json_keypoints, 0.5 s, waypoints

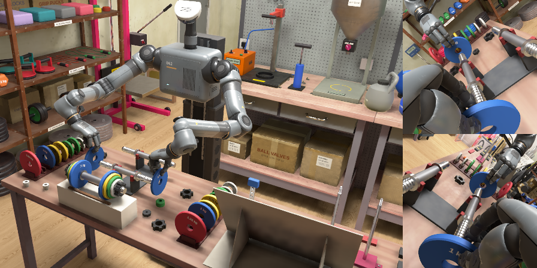R 597 -152 144, -2 12 -99, -3 99 12, 6, tips 17 36 123, 25 59 125, 6 58 125, -13 42 57. L 589 200 143, 0 -13 -99, -3 99 -13, 6, tips 17 -36 123, 25 -59 125, 6 -59 124, -14 -43 56. Base. Camera 1702 997 972, -79 -44 -43, -50 86 5
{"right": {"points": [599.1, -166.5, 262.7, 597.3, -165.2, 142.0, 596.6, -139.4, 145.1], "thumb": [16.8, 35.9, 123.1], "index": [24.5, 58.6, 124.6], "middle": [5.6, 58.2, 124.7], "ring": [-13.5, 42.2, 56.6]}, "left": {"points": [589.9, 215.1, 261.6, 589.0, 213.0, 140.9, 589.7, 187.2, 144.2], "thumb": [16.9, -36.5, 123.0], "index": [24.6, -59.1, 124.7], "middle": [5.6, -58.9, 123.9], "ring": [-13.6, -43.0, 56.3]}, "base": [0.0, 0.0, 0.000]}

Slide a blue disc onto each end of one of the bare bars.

{"right": {"points": [595.9, -143.4, 251.4, 593.9, -138.0, 131.1, 593.0, -118.2, 133.6], "thumb": [22.6, 71.7, 104.1], "index": [22.6, 38.8, 115.5], "middle": [5.6, 39.6, 114.6], "ring": [-13.3, 41.4, 57.1]}, "left": {"points": [585.9, 193.3, 251.5, 584.9, 187.2, 131.2, 584.9, 167.4, 133.9], "thumb": [23.2, -71.5, 103.9], "index": [22.6, -38.4, 115.6], "middle": [5.6, -41.4, 114.2], "ring": [-13.5, -43.0, 56.2]}}
